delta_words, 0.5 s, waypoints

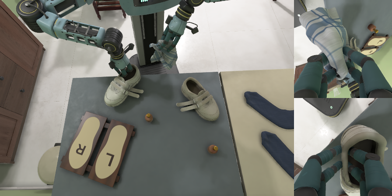R -159 707 446, 0 100 1, 75 0 -66, 0, tips 19 -7 130, 19 9 130, -19 7 131, -19 -7 130. L 43 596 495, -45 82 -36, 3 -39 -92, 0, tips 20 4 132, 19 -9 132, -19 -4 131, -19 9 133. Base. Camera 795, -6 92 39, 100 6 0

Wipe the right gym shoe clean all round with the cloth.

R right 39 up 1 near 33 cw 49 open 1t500524485i500463471m500466473r500534475 L right 1 tipaway 0t499483492i500524488m500518490r500476487 B500500500
